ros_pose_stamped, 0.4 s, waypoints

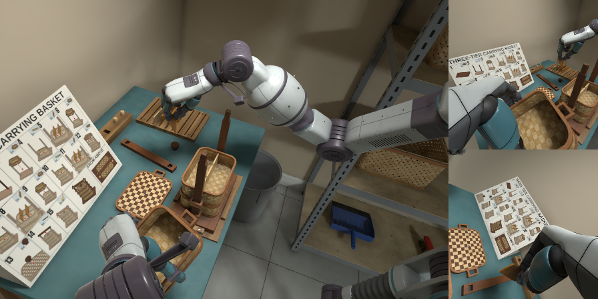R 756 -218 210, 30 -15 -94, 80 58 16, 0, tips 21 49 153, 25 68 155, 9 55 79. L 631 184 214, -21 -42 -88, -90 44 1, 119, tips 23 25 147, 30 -116 154, 5 -115 154. Base. Camera 487 456 795, 10 -71 -69, -95 -28 15
right_pose: {position: {x: 0.7555, y: -0.2181, z: 0.2103}, orientation: {x: 0.460, y: 0.872, z: 0.005, w: 0.169}}
right_gripper: {position: 0.0000}
right_thumb: {thumb_x: 0.0209, thumb_y: 0.0490, thumb_z: 0.1526}
right_index: {index_x: 0.0245, index_y: 0.0682, index_z: 0.1550}
right_middle: {middle_x: 0.0089, middle_y: 0.0549, middle_z: 0.0793}
left_pose: {position: {x: 0.6313, y: 0.1841, z: 0.2139}, orientation: {x: 0.516, y: -0.821, z: 0.127, w: 0.208}}
left_gripper: {position: 0.1190}
left_thumb: {thumb_x: 0.0232, thumb_y: 0.0245, thumb_z: 0.1471}
left_index: {index_x: 0.0296, index_y: -0.1156, index_z: 0.1536}
left_middle: {middle_x: 0.0054, middle_y: -0.1148, middle_z: 0.1545}
base: {forward: 0.0000, left: 0.0000, turn_left: 0.000}

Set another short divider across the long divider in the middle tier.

right_pose: {position: {x: 0.6883, y: -0.1669, z: 0.2147}, orientation: {x: 0.322, y: 0.933, z: 0.028, w: 0.160}}
right_thumb: {thumb_x: 0.0222, thumb_y: 0.0564, thumb_z: 0.1504}
right_index: {index_x: 0.0256, index_y: 0.0595, index_z: 0.1522}
right_middle: {middle_x: 0.0089, middle_y: 0.0549, middle_z: 0.0792}
left_pose: {position: {x: 0.6313, y: 0.1841, z: 0.2142}, orientation: {x: 0.516, y: -0.821, z: 0.127, w: 0.208}}
left_gripper: {position: 0.1046}
left_thumb: {thumb_x: 0.0211, thumb_y: 0.0195, thumb_z: 0.1488}
left_index: {index_x: 0.0295, index_y: -0.1115, index_z: 0.1539}
left_middle: {middle_x: 0.0058, middle_y: -0.1044, middle_z: 0.1535}
base: {forward: -0.0001, left: 0.0001, turn_left: 0.000}
